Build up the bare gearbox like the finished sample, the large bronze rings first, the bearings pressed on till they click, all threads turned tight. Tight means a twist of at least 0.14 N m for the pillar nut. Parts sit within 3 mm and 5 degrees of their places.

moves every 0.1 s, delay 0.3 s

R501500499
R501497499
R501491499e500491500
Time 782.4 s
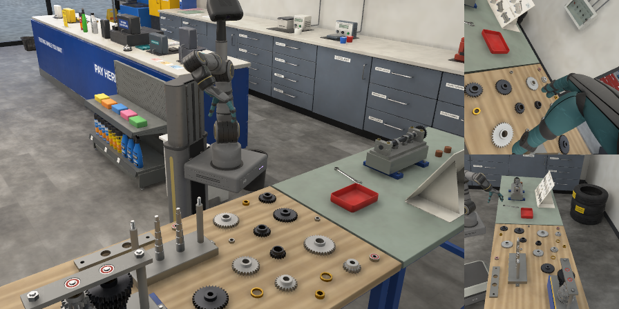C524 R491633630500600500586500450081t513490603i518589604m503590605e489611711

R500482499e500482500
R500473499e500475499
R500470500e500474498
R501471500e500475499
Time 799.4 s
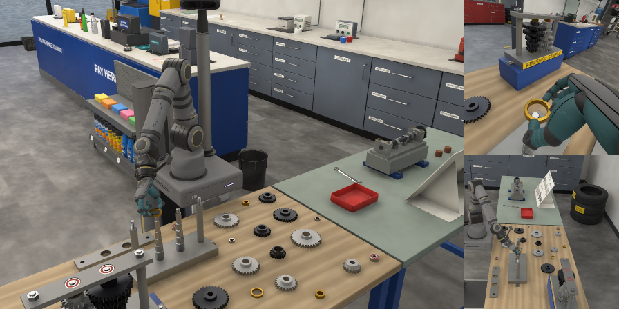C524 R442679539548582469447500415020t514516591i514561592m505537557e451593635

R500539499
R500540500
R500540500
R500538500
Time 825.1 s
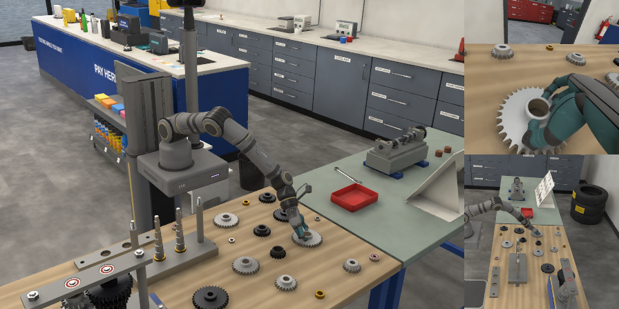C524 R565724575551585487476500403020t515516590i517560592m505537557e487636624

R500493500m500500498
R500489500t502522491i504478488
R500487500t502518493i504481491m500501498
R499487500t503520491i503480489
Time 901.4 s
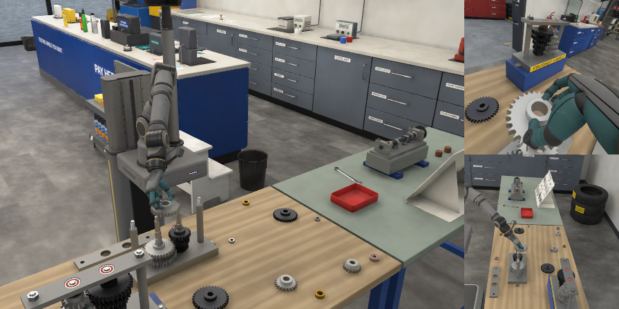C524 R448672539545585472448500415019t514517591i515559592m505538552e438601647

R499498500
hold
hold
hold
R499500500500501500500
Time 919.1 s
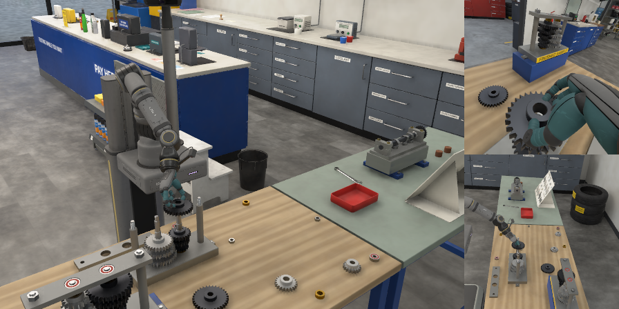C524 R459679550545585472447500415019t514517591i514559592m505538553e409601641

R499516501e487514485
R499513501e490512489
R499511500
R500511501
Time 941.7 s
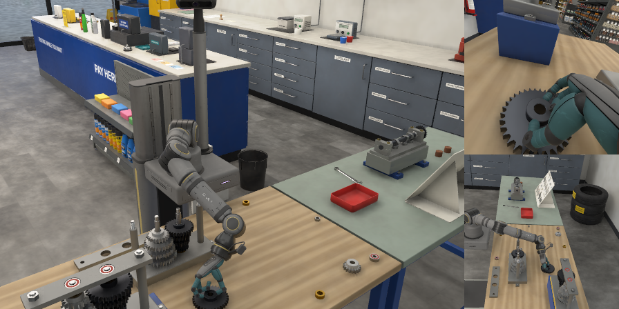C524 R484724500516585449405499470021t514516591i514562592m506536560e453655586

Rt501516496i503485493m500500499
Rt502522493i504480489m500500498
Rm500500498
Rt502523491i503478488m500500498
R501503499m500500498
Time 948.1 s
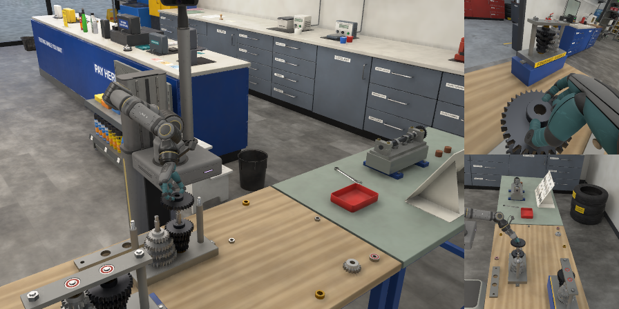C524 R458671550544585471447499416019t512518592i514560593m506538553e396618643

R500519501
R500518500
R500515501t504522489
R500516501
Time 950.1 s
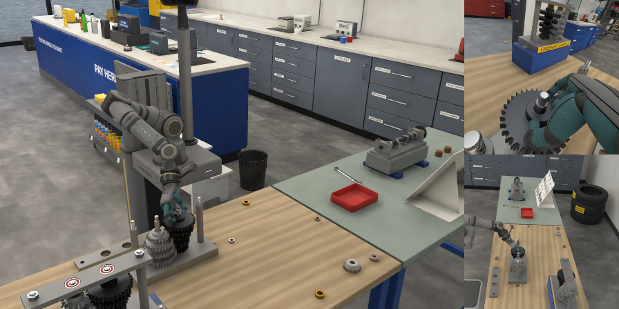C524 R458690550544585471447499415021t513517592i513562593m506538553e395624637

Rt498495499i499509498m500500505
Rt500496499i500505498m500500505
Rm500500505
R499498500i500499500m500500504
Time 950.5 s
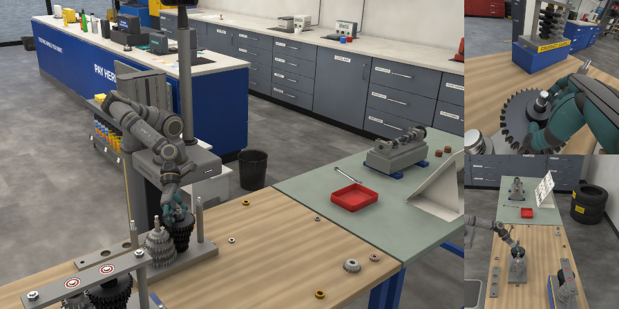C524 R458690551544585471447499415028t512512592i513567593m506537554e395624637

R498496501i500499500m500499504
R494488503
R490479507
R485470510
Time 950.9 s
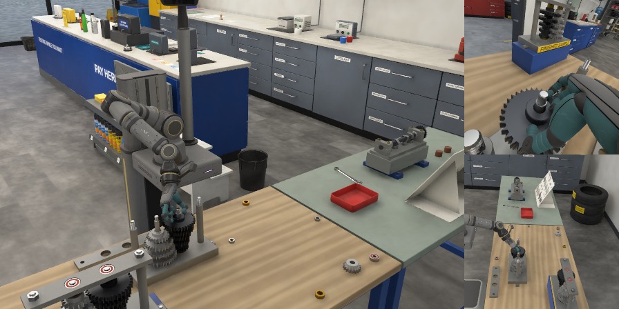C524 R458690551544585471446499416032t512509591i513570592m506537560e395624637

R483466512
R484467511
R487475508
R492484505
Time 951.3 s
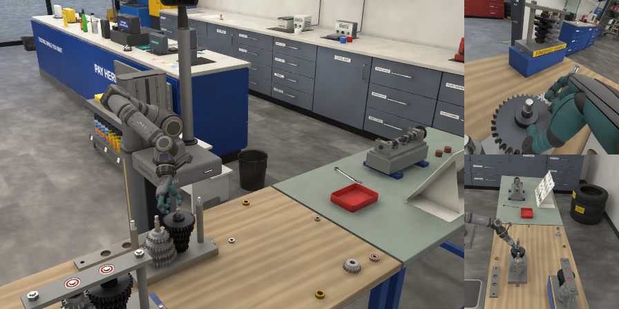C524 R454682553544585471446499416031t513509591i513569591m506536562e393620642

hold
R500497500
hold
hold
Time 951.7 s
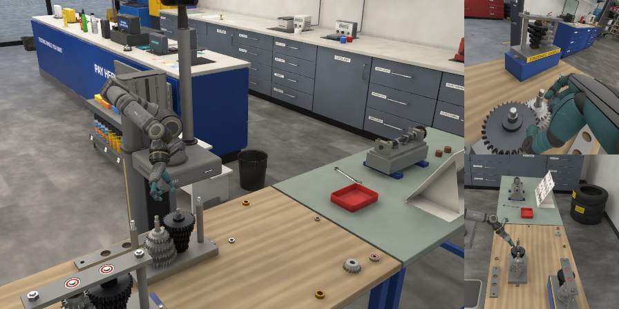C524 R449673556544585471446499416031t513509591i513569591m506536562e391616650

hold
R500499500
R500493499499500500500
R501482499497500500500e504492508
R502468500495500499500e509483515
R506456502494500499500e516475522
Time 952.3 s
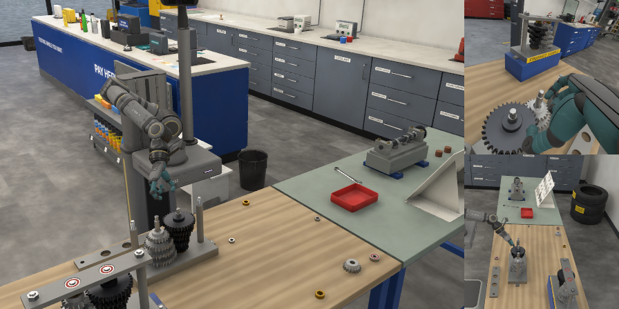C524 R449673556544585471447499415031t513509591i513569591m506536562e391616651

R513448504493499499500e524469526
R523445507492497500500e534466529
R533448510492496501500e543465530
R545456512493494501500e552468528
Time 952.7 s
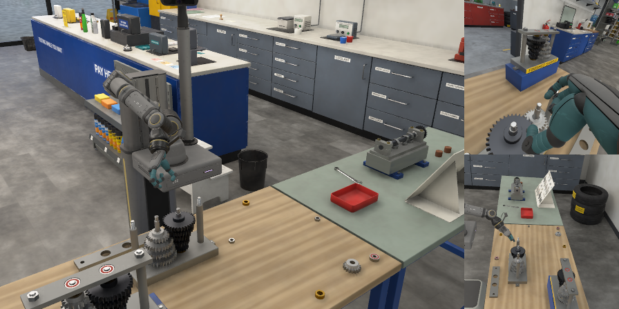C524 R450661556545583466446495416031t513509591i513569591m506536562e394611656

R555470513495493502500e559472523
R563489512498492502500e565479516
R566509510501492503500e567485508
R564527508504493502500e566493500
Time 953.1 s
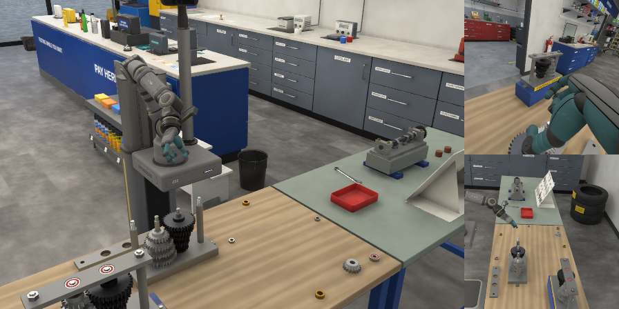C524 R463643560546580461451486414031t512509591i513569591m506536562e408599666

R559542506506493501500e562500493
R550551505508495500500e556505488
R541555504509496500500e547509485
R531551503509497499500
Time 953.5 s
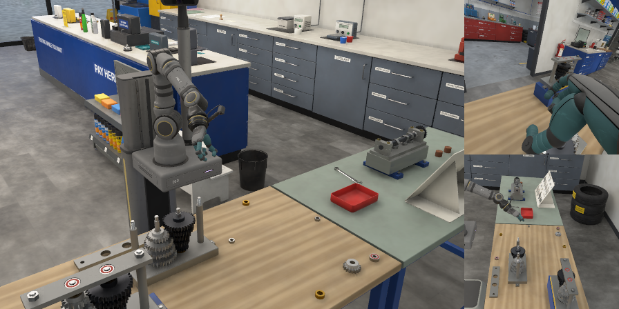C524 R486646564547582467460486409031t512509591i513569591m506536562e432592670

R522543503507498499500
R513531502505499499500
R506518501503500499500
R502507500
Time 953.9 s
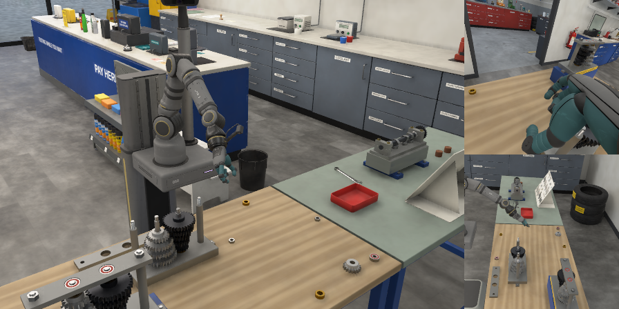C524 R501666566549585478464496407031t512509591i513569591m506536562e450595665

hold
hold
hold
hold
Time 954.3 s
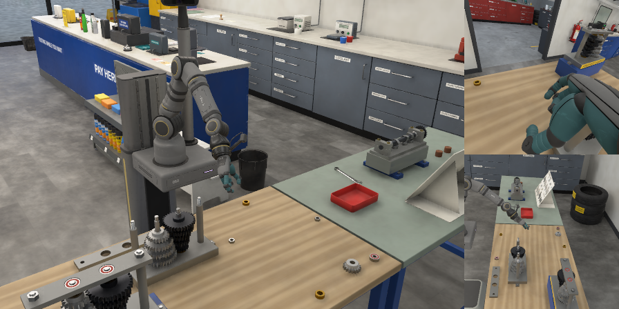C524 R504672567550585481465500406031t512509591i513569591m506536562e456597663

R504503501
R510508502500499500500t500502500i500497500
R521515504500498500500t500503500
R531522505500496500500t501510499i501490498m500500498
R540528507500495500500t501502500i500499500m499500500
R546532508500495500500
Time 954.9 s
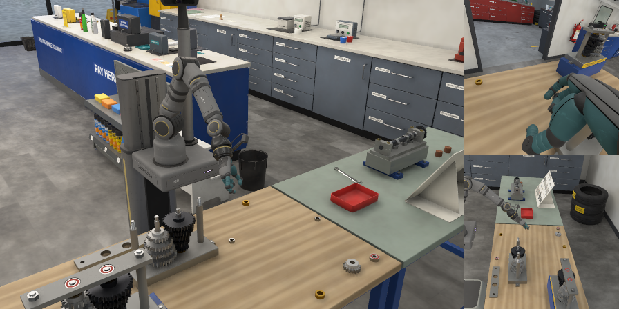C524 R506674568550585481465500406030t512510591i513568591m506536562e457598663

R548534509500495500500t500497500m500500501
R549535509500495500500
R549535509500495500500
R549535509500495499500
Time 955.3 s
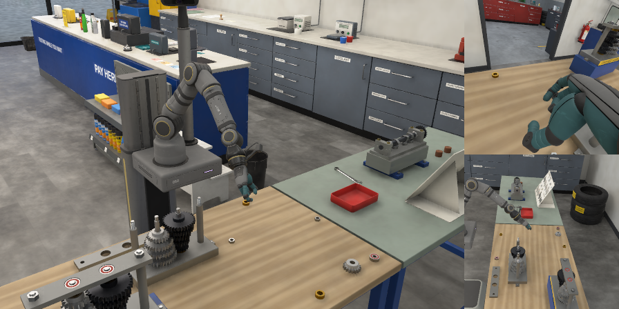C524 R520684570550585484471500404025t513514591i513566591m505536562e467603661

R549535509500494499500
R547534509500494499500
R544532508500495500500
R538528507500496500500
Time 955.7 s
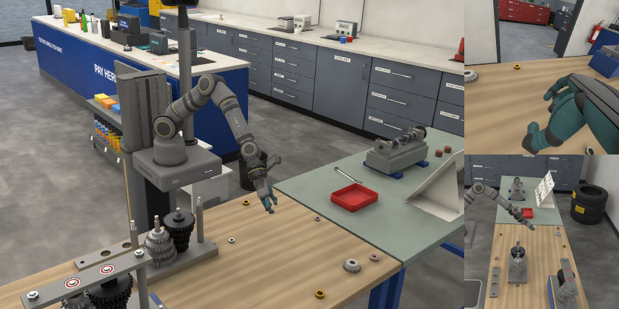C524 R538697574551585488477500403026t513512591i513566591m505536562e481614660

R529521505500497499500
R519514503500498499500
R510506501
hold
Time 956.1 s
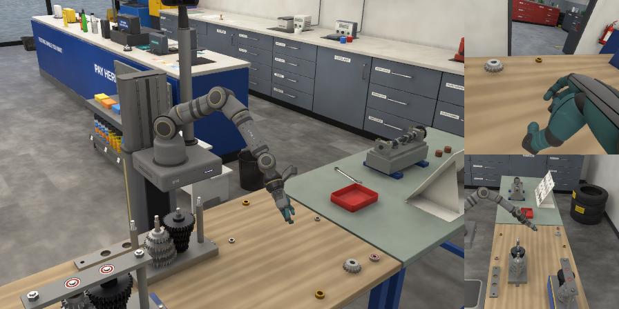C524 R554708577552585491483500401026t513512591i513566591m505536562e489626659

hold
hold
hold
hold
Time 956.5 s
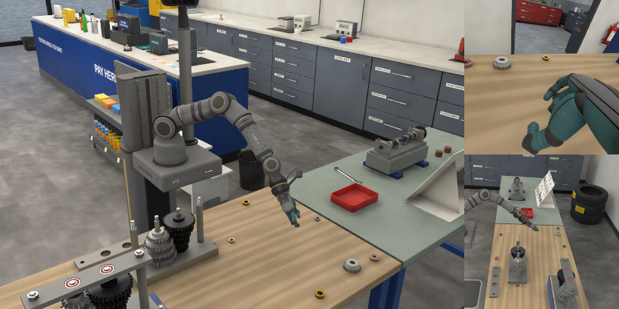C524 R558711578552585492484500401026t513512591i513566591m505536562e491630658

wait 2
B503500500
B513500500
B528500500
B542500500
B553500500
B559499500
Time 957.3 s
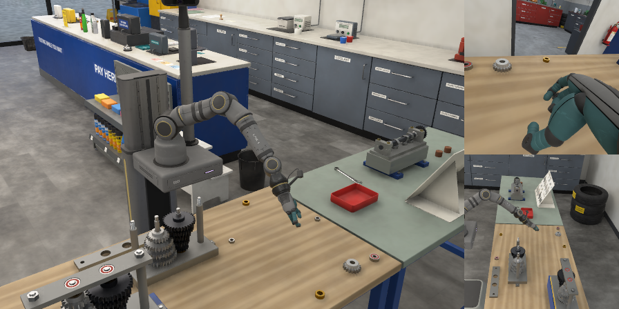C524 R560710576553585491484500401026t513512591i513566591m505536562e493630656

R499500499 B562499500
B560500500
B555500500
B545500500
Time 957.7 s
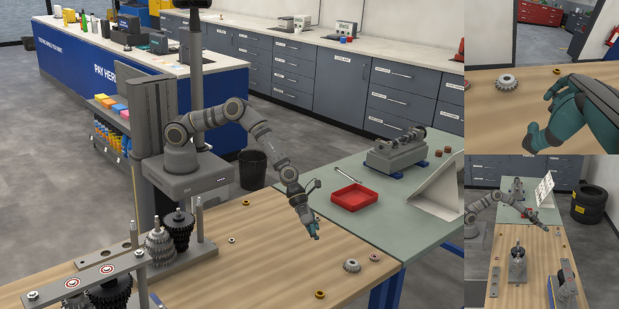C524 R573711557552585492484500401026t513512591i513566591m505536562e505630639

B533500500
B519500499
hold
hold
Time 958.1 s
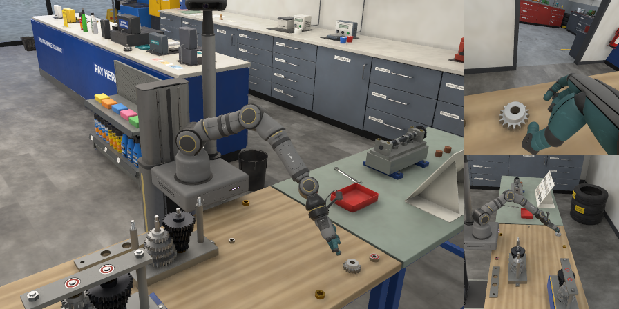C524 R586711539552585492484500401026t513512591i513566591m505536562e518630621

hold
hold
hold
hold
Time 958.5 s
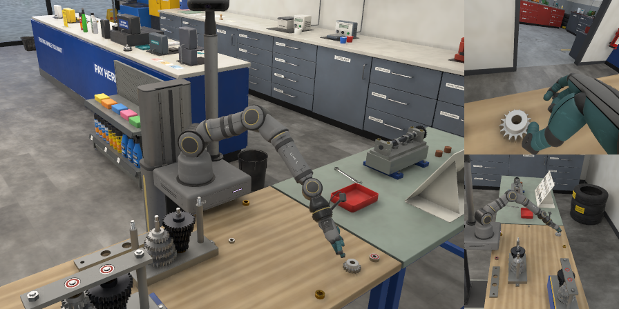C524 R587711537552585492484500401026t513512591i513566591m505536562e521630617

hold
R502503500500499500500
R505507500500498500500
R509514500500497500500
R512519499500497500500
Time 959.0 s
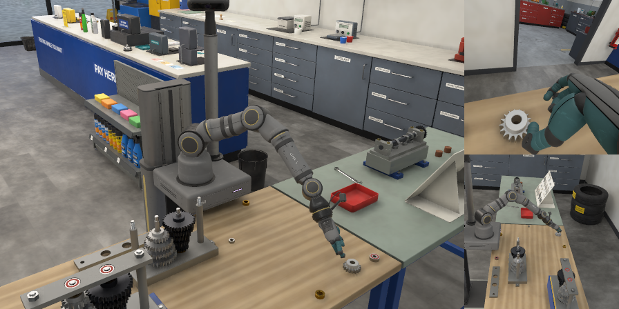C524 R587711537552585492484500401026t513512591i513566591m505536562e521630617

R513522499500497500500
R513522499500497500500
R511519499
R509515499
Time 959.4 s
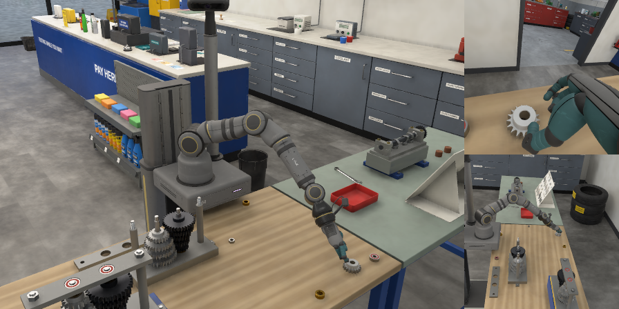C524 R591716537552585493487500401026t513512591i513566591m505536562e522634615

R506511499500500499500
R504507499
R502504499
Rm500500502
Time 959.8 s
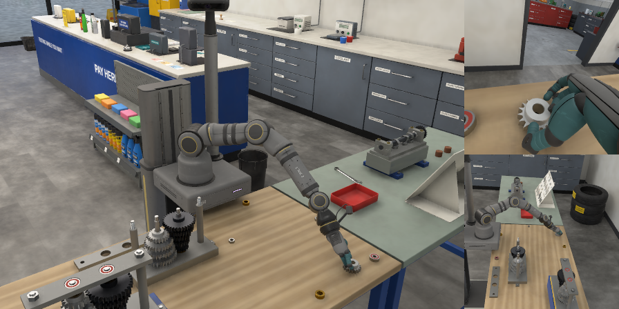C524 R595723537552585495490500401026t513512591i513566591m505536562e524642613

Rt500503500i500497500
Rt501505500i501495500
hold
Ri501495500
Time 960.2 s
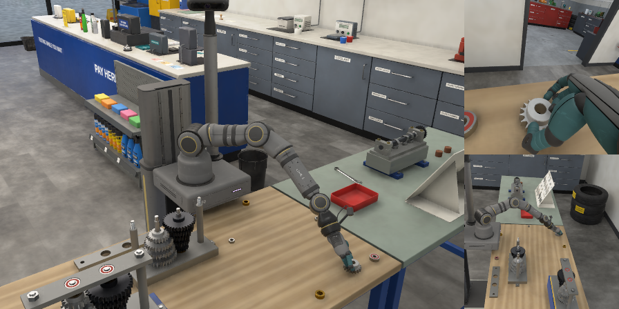C524 R596723536553585494489500401026t513512591i513566591m506536560e524644612

Rt500499499i500498499
Rt500503499i501495498m500501500
Rt500507498i501492497m500500498
Rm500500498
Rt501509498i501491497m500500498
R500500501m500500498
R500498501m500500498
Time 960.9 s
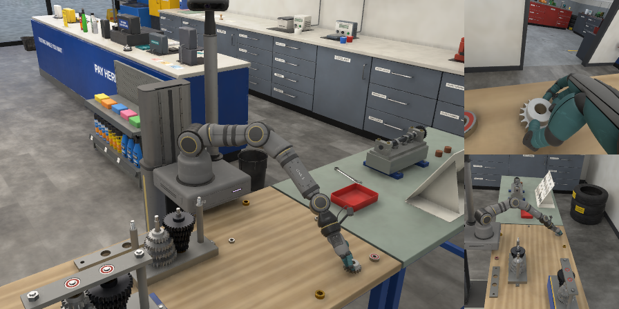C524 R596724536553585494489500401021t513516590i514561591m506537559e524644612

R500493500i501491498m500500498
R500489500
R499488499m500500498
R499490500m500500498
R499493499
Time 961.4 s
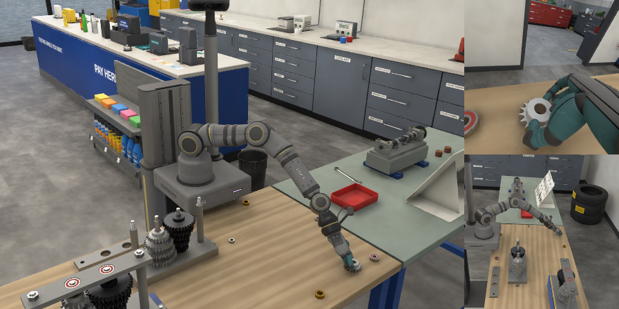C524 R596723537553585495490500401020t514516591i514561591m506537556e524644612

Rm500501498
hold
R499498500
hold
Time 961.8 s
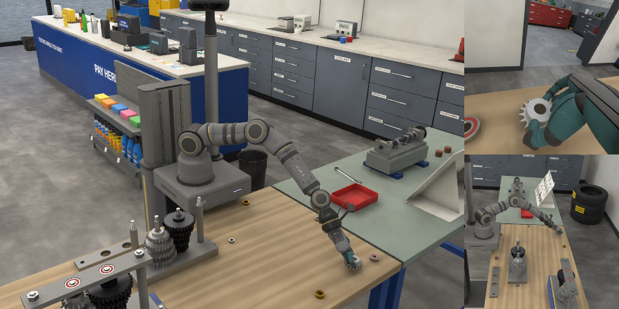C524 R596720537553585495489500401020t514516591i514561592m506537554e523641612

R498498500
R495494497500501500500
R491489494500502500500
R483480488500504500500
R475472484500505500500
R468464479500507500500
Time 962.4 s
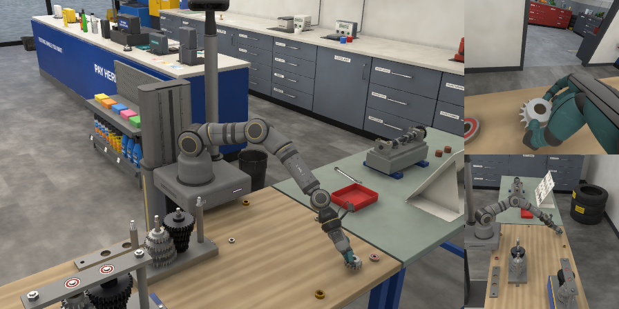C524 R595719536553585494489500401021t514516591i514561592m506538552e523641612

R463460476500507500500
R461457474500508500500
R461457474500508500500
R461457474500508500500
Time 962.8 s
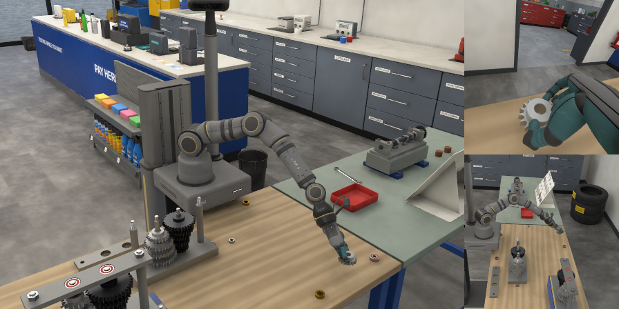C524 R588711531552585491483500401021t514516591i514561592m506538552e520633612

R461457474500508501500
R461456474501508501500
R461456474501508500500
R461456473500508500500
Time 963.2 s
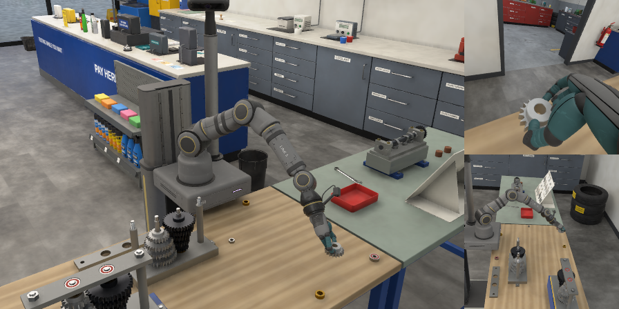C524 R574696521552584486474500403021t513516591i514561592m506538552e513622610

R461457474500508500500
R461457474500509500500
R461459476500508500500
R460465482500507500500e479487497
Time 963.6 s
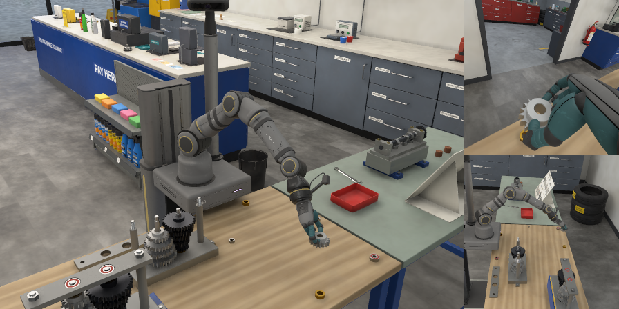C524 R560680512550585481464500407021t513516591i514561592m506538552e504614607

R458474492500507500500e479485503
R456487506500506500500
R454499518500505500500
R453509528
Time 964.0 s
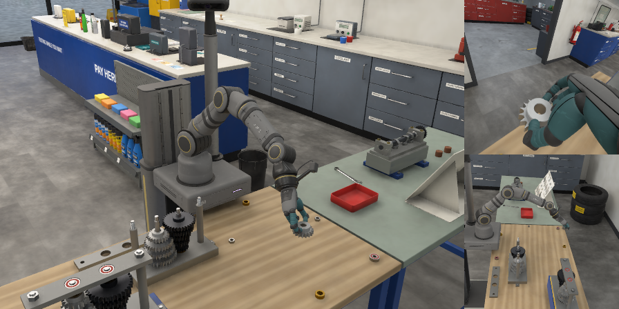C524 R546666503547585477455500411021t513516591i514561592m506538552e496609605

R452514532500503500500
R455515532
R460514529500502501500
R470511523501502501500
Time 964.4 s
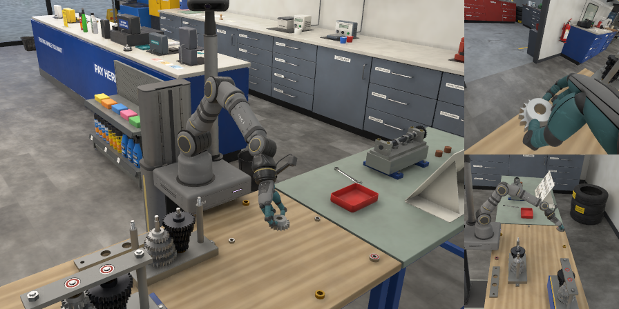C524 R530664507546585473450500414021t513516591i514561592m506538552e488602612

R480508516
R489504508
hold
hold
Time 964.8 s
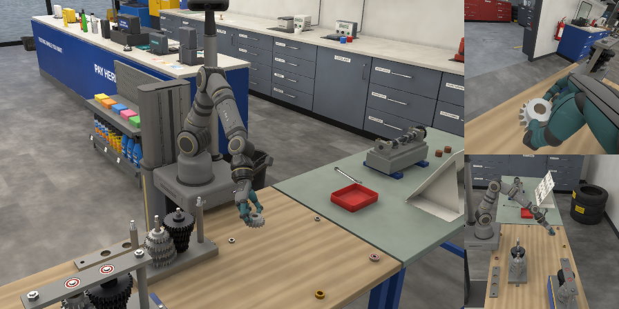C524 R515669518545585472447500415021t513516591i514561592m506538552e481596620

hold
R500499500
hold
B498498500
B492493500
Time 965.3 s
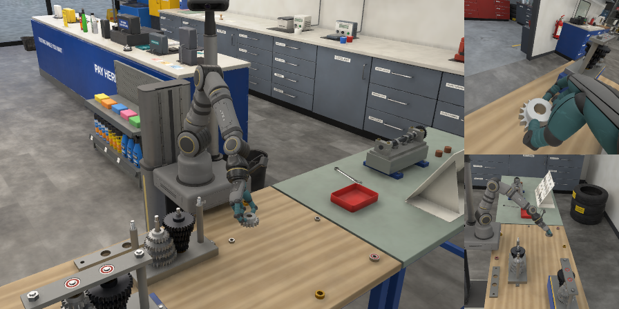C524 R512670520545585472447500415021t513516591i514561592m506538552e480596622

B482486500
B472479500
B464472500
B457466500
B452462500
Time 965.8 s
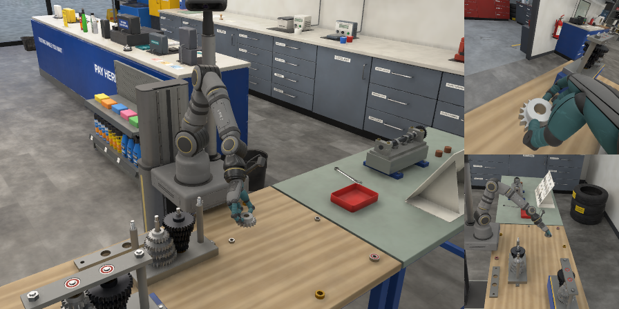C524 R509671521544585472447500415021t513516591i514561592m506538552e475596623

B449460500
B448459500
B448459500
B451461501
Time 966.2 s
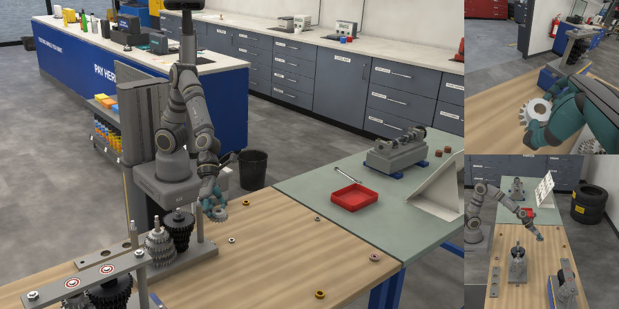C524 R487670527545585472447500415021t513516591i514561592m506538552e454596629

B455465501
B461470500
B469475500
B478482500
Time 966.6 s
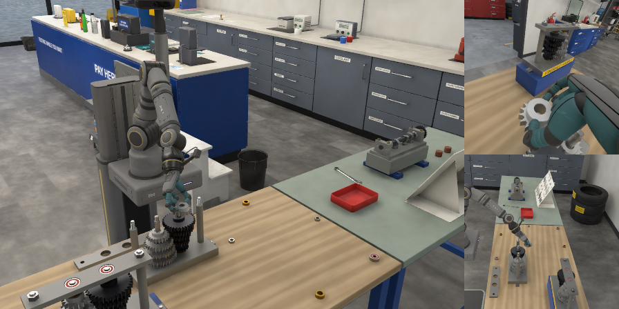C524 R460670535545585472447500415021t513516591i514561592m506538552e428596637

B487490500
hold
hold
hold
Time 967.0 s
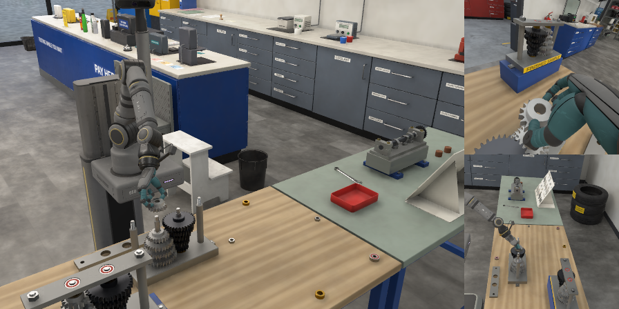C524 R443670540545585472447500415021t513516591i514561592m506538552e411596641

hold
hold
R500501499
R500504499
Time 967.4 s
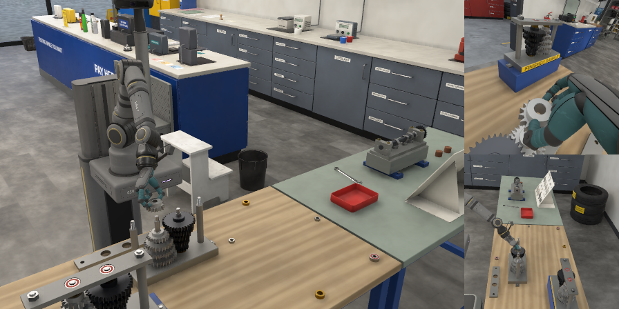C524 R443670540545585472447500415021t513516591i514561592m506538552e410596642

R501509498500499500500
R501512498500498500500
R500515497
R500515498
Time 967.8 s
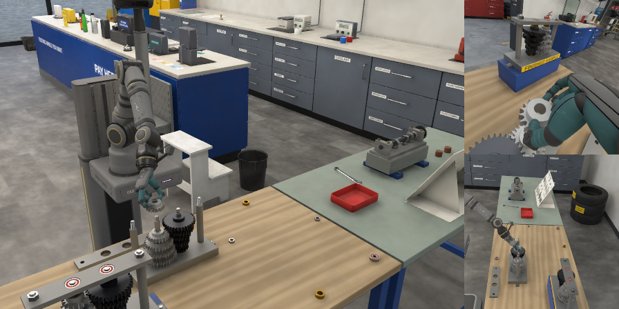C524 R443671540545585472447500415021t513516591i514561592m506538552e410596642

R500514499
R500513500
R499513499
R500513500
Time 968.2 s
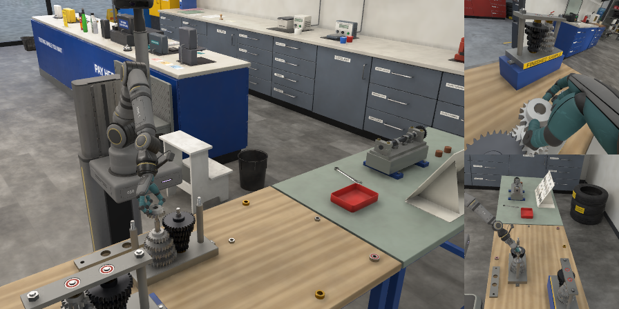C524 R443676539545585473448500414021t513516591i514561592m506538552e414597640

R500512500
R500511500
R499509500
R499507500
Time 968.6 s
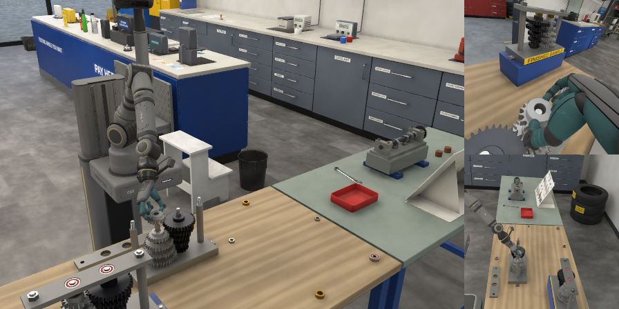C524 R443681539545585473448500414021t513516591i514561592m506538552e418599639

R499504500
hold
hold
hold
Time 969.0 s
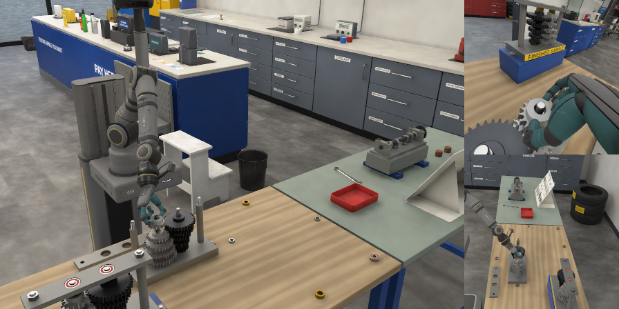C524 R443685539545585473448500414021t514516591i514561592m506538552e422601638

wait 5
R500500500500499500500
R500502500
R500504500500499500500
R499506500500499500500
R499508500
